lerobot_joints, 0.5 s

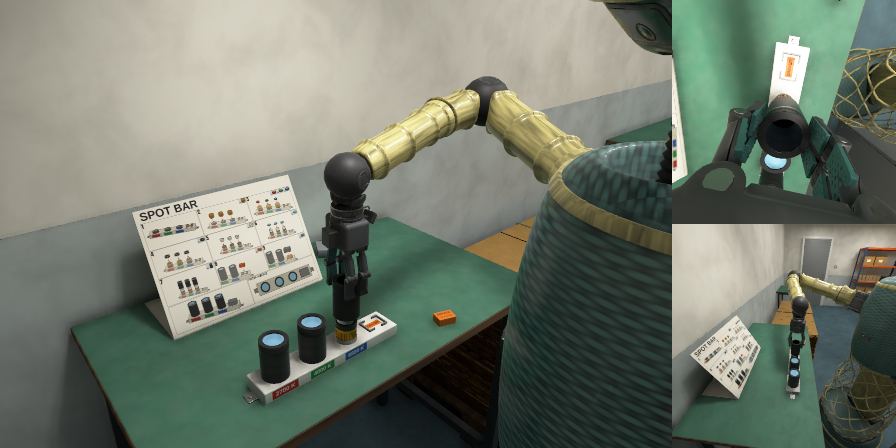R joints 109 49 73 131 -82 -81 -163, 543 -135 969, 0 0 -100, -88 47 0, 56. Torso joints 618. Base. Camera 111 634 1496, 47 -78 -41, -86 -51 0
{"j1.pos": 108.9, "j2.pos": 49.3, "j3.pos": 73.4, "j4.pos": 131.1, "j5.pos": -82.2, "j6.pos": -80.7, "j7.pos": -162.7, "grip.pos": 50, "t1.pos": 618.3, "forward.pos": 0.0, "left.pos": 0.0, "turn_left.pos": 0.0}

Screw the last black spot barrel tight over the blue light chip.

{"j1.pos": 105.5, "j2.pos": 48.9, "j3.pos": 71.3, "j4.pos": 131.4, "j5.pos": -87.4, "j6.pos": -78.6, "j7.pos": -162.0, "grip.pos": 44, "t1.pos": 617.0, "forward.pos": 0.0, "left.pos": 0.0, "turn_left.pos": 0.0}
